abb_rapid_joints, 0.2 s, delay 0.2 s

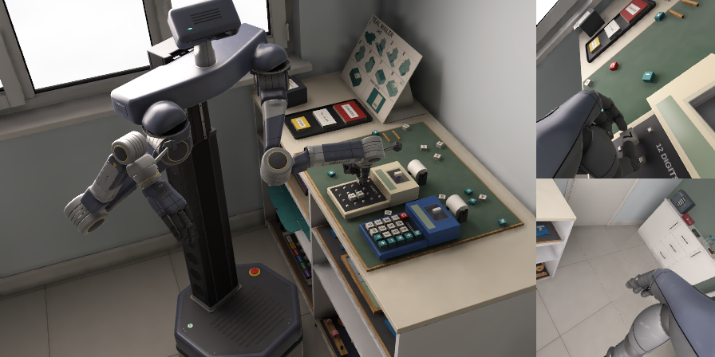R joints 104 69 -37 130 94 -109 15, 276 -365 319, 1 0 -100, 100 1 1, 96, tips 15 -12 123, 21 106 124, 4 106 125, -13 107 122, -28 104 102. L joints -42 62 95 93 -98 -92 99, 340 334 58, 0 0 -100, 88 -47 0, 8, tips 18 -30 108, 18 -61 109, 7 -45 63, -10 -43 56, -22 -42 51. Torso joints 592. Base. Camera 1314 -1035 1406, -56 55 -62, 73 68 -7
T_ROB_R: MoveAbsJ [104.1,68.6,-36.5,129.5,94.2,-108.5,14.7], vmax, fine, tool0;
T_ROB_R: g_MoveTo 96.0;
T_ROB_R: Set_thumb [14.9,-12.0,123.1];
T_ROB_R: Set_index [21.1,105.7,124.2];
T_ROB_R: Set_middle [3.9,106.3,125.3];
T_ROB_R: Set_ring [-12.5,106.7,121.6];
T_ROB_R: Set_little [-28.1,104.4,102.2];
T_ROB_L: MoveAbsJ [-41.9,62.3,95.4,92.8,-98.5,-92.3,99.1], vmax, fine, tool0;
T_ROB_L: g_MoveTo 8.2;
T_ROB_L: Set_thumb [17.8,-29.9,107.5];
T_ROB_L: Set_index [18.2,-60.9,108.9];
T_ROB_L: Set_middle [6.6,-45.1,62.6];
T_ROB_L: Set_ring [-10.0,-42.6,55.9];
T_ROB_L: Set_little [-21.8,-41.7,50.5];
Set_torso [591.9];
Set_base [0.0,0.0,0.0];

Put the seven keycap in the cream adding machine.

T_ROB_R: MoveAbsJ [103.9,68.7,-36.6,129.6,94.1,-108.5,14.9], vmax, fine, tool0;
T_ROB_L: MoveAbsJ [-41.9,61.5,96.0,91.9,-97.5,-91.8,100.0], vmax, fine, tool0;
T_ROB_L: g_MoveTo 0.0;
T_ROB_L: Set_thumb [18.1,-37.9,102.6];
T_ROB_L: Set_index [20.0,-50.3,103.5];
T_ROB_L: Set_middle [6.6,-44.3,63.0];
T_ROB_L: Set_ring [-10.5,-42.1,56.4];
T_ROB_L: Set_little [-21.1,-40.9,51.1];
Set_base [0.0,-0.1,0.0];
